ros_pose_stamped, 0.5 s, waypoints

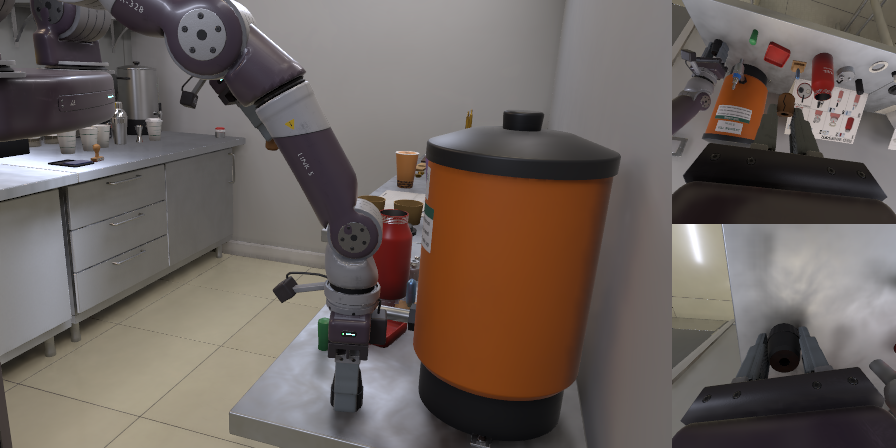R 526 -268 24, -1 1 -100, 17 99 1, 42. L 424 46 328, 61 -23 -76, 37 93 1, 21. Base. Camera 434 -897 430, 11 96 -27, 99 -10 4
right_pose: {position: {x: 0.5257, y: -0.2683, z: 0.0236}, orientation: {x: -0.084, y: -0.996, z: -0.005, w: 0.003}}
right_gripper: {position: 0.0419}
left_pose: {position: {x: 0.4243, y: 0.0458, z: 0.3281}, orientation: {x: 0.176, y: 0.920, z: -0.062, w: 0.344}}
left_gripper: {position: 0.0212}
base: {forward: 0.0000, left: 0.0000, turn_left: 0.000}

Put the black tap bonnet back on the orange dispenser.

right_pose: {position: {x: 0.5386, y: -0.2392, z: 0.2085}, orientation: {x: -0.053, y: -0.999, z: -0.004, w: 0.004}}
right_gripper: {position: 0.0321}
left_pose: {position: {x: 0.4241, y: 0.0459, z: 0.3283}, orientation: {x: 0.176, y: 0.920, z: -0.062, w: 0.344}}
left_gripper: {position: 0.0167}
base: {forward: 0.0000, left: -0.0001, turn_left: 0.000}
